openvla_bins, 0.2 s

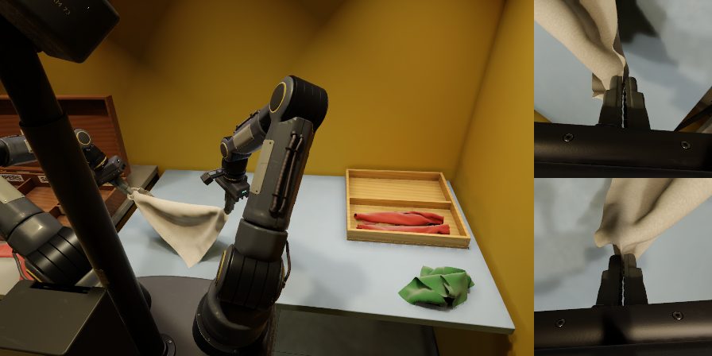R -117 88 1068, -15 76 63, -64 -56 52, 2. L -467 46 1151, 49 69 53, -86 47 19, 2. Base. Camera 1634, -7 -83 -56

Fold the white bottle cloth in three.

133 119 109 130 132 139 0 135 113 122 129 130 127 0 128 128 128
